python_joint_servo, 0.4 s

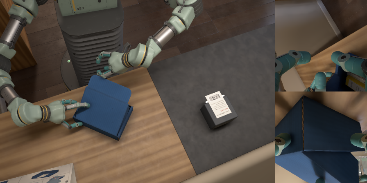R joints 73 40 -65 72 -85 94 27, 571 -144 920, -8 80 -60, -85 26 45, 98, tips 0 -58 146, 49 29 147, -50 27 147. L joints 114 28 -113 96 -43 66 110, 433 -13 1009, -33 -63 -70, -4 75 -66, 34, tips 0 26 147, 22 -13 147, -19 -12 146. Torso joints 276. Base. Camera 980 -70 2024, -36 16 -92, 26 96 6
right.servo_j([1.277, 0.707, -1.126, 1.257, -1.492, 1.640, 0.469])
right.gripper.move(0.098)
right.move_thumb(0.000, -0.058, 0.146)
right.move_index(0.049, 0.029, 0.147)
right.move_middle(-0.050, 0.027, 0.147)
left.servo_j([1.994, 0.491, -1.974, 1.684, -0.757, 1.160, 1.927])
left.gripper.move(0.034)
left.move_thumb(0.000, 0.026, 0.147)
left.move_index(0.022, -0.013, 0.147)
left.move_middle(-0.019, -0.012, 0.146)
torso.move(0.276)
base.move(0.000, 0.000, 0.000)

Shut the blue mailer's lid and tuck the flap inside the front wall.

right.servo_j([1.277, 0.704, -1.128, 1.255, -1.492, 1.641, 0.467])
right.gripper.move(0.097)
right.move_thumb(0.000, -0.056, 0.147)
right.move_index(0.050, 0.029, 0.147)
right.move_middle(-0.049, 0.029, 0.147)
left.servo_j([1.954, 0.539, -2.002, 1.797, -0.774, 0.952, 2.011])
left.gripper.move(0.038)
left.move_thumb(0.000, 0.026, 0.146)
left.move_index(0.023, -0.013, 0.147)
left.move_middle(-0.024, -0.013, 0.147)
